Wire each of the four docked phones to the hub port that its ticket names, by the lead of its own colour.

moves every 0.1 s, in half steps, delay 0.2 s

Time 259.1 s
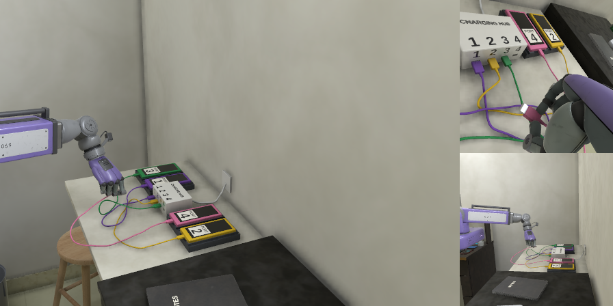C524 R414681571490599511580514442000t517535604i519560602m507533570r492528564l483531557e379623558

R549508498498524502500
R562512494498530502500
R567520486498534502500
R566526478500536500500
R561532473503536496500
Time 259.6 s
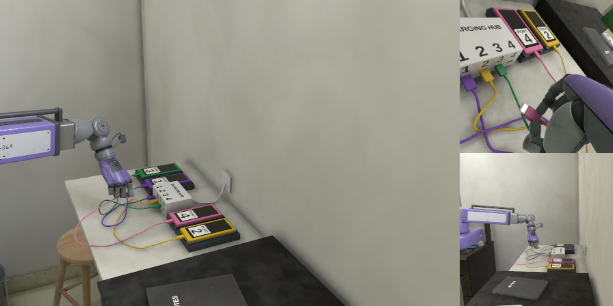C524 R422682570491599510570514430000t517535604i519560602m507533570r492528564l483531557e389625562

R559534473503532496500
R553530484501522496500
R547526495500514498500
R540520506
R533516511
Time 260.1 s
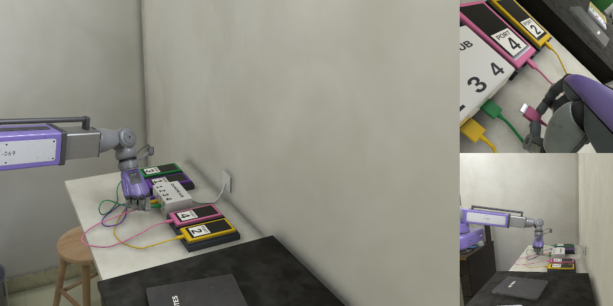C524 R437690566494599513550514414000t517535604i519560602m507533570r492528564l483531557e406632563

R519508509
hold
R500498498
hold
Rt501511494i503489493
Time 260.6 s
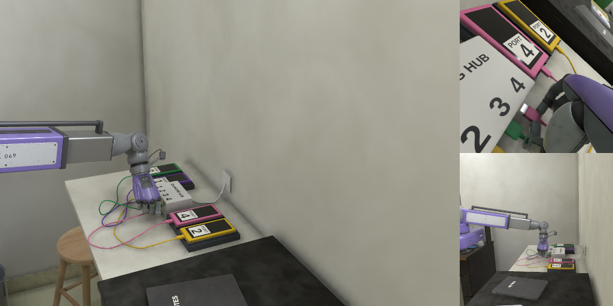C524 R445694567496599513546514412000t517535604i519560602m507533570r492528564l483531557e413635566

R500498498500500498500
R504498499498498498500
R506498501
R506498501498498500500i495492495
R504498501
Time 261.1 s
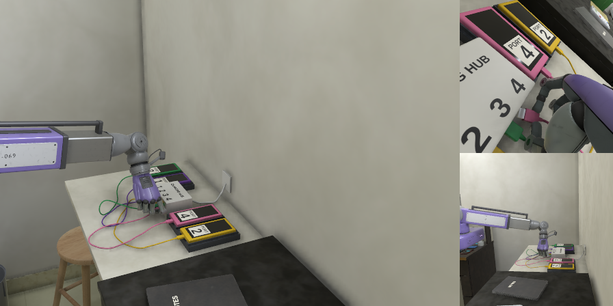C524 R446694568497599513547513413000t516535604i526558601m507533570r492528564l483531557e413635566

hold
R502498498
R504498499t502514492i502488493
hold
R504498501t502516490i502489495
